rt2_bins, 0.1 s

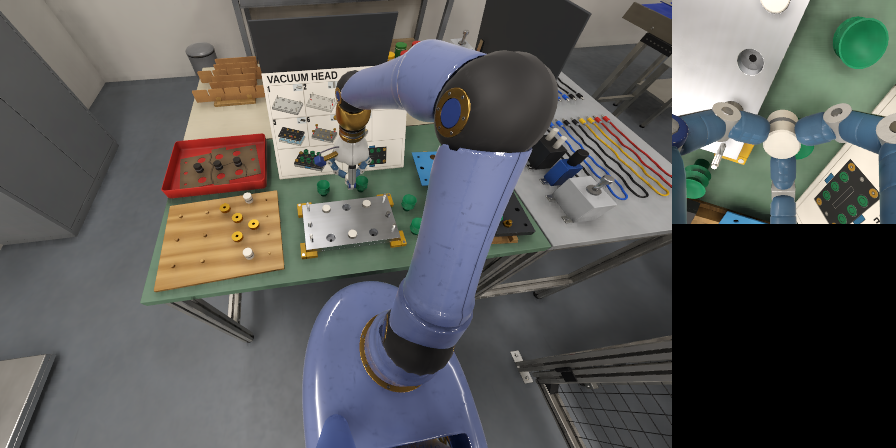R 490 30 100, 1 -1 -100, 100 -9 1, 19, tips 0 -19 132, 15 8 132, -15 8 132. Base. Head -9 57. Camera 9 141 635, 53 -8 -84, -15 -99 0

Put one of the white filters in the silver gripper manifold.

0 123 129 128 129 130 129 248 128 128 128 128 128 128 128 128 128 128 128 128 128 128
